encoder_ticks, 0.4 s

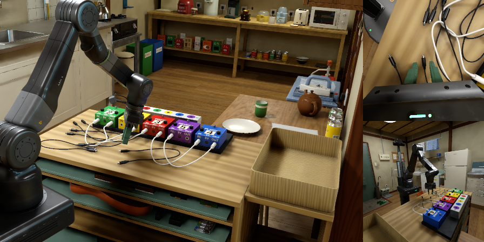R joints -4 46 81 12 64 -139, 545 11 57, -19 17 -97, 69 72 -1, 27. Torso joints 449. Base. Camera -536 -970 720, 77 52 -37, 57 -82 5
2004,2573,2973,2185,2771,470,27,449,0,0,2048

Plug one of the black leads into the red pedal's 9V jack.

2003,2574,2977,2185,2762,465,27,449,0,0,2048
